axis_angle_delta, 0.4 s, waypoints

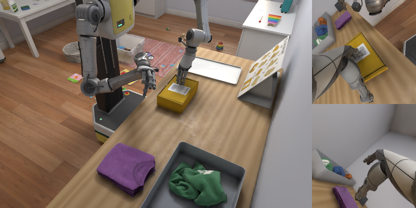R 543 -404 977, 40 -75 -53, 49 -32 81, 104, tips 9 -10 133, 26 111 135, 7 113 135, -11 44 71. L 581 -56 870, 0 27 -96, 1 96 27, 104, tips 8 20 127, 25 -122 129, 6 -125 130, -11 -123 125. Base. Camera 963 -1081 1633, -36 64 -68, 87 49 0

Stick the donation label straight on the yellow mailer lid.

right position: -0.1 0.0 0.0; rotation: -1.00 -0.07 0.06 0.1; thumb: 0.0 0.0 0.0; index: 0.0 0.1 0.0; middle: 0.0 0.0 0.0; ring: 0.0 0.0 0.0
left position: 0.9 0.1 -2.1; rotation: 0.99 -0.05 0.14 0.3; thumb: 0.0 0.0 0.0; index: 0.0 -0.1 0.0; middle: 0.0 0.2 0.0; ring: 0.0 0.0 0.0
base: 0.0 0.0 0.0
